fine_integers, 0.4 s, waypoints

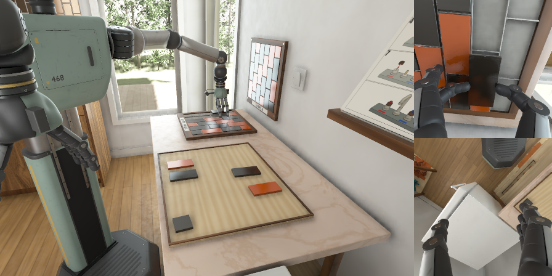R 469 -289 290, 0 0 -100, 0 100 0, 126, tips 0 -75 145, 23 74 147, 0 74 147, -23 74 147. L 241 779 46, 3 -2 -100, -71 71 -4, 42, tips 0 31 130, 23 -78 145, 0 -29 131, -23 -78 145. Base. Camera 860 -426 520, -46 77 -44, 86 51 0
46912,-28909,29032,-11,-31399,15,12610,0,-7531,14509,2303,7364,14674,0,7364,14674,-2303,7364,14674,24096,77877,4640,-11914,28851,-496,4216,0,3057,12968,2303,-7809,14512,0,-2929,13115,-2303,-7763,14479,0,0,0

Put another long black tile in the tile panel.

46894,-28924,29031,-12,-31398,-7,12610,0,-7528,14510,2303,7360,14675,0,7360,14675,-2303,7360,14675,24069,77667,4695,-11916,28851,-498,2739,0,1857,12468,2303,-8709,14012,0,-1229,12515,-2303,-8463,14079,-13,19,2
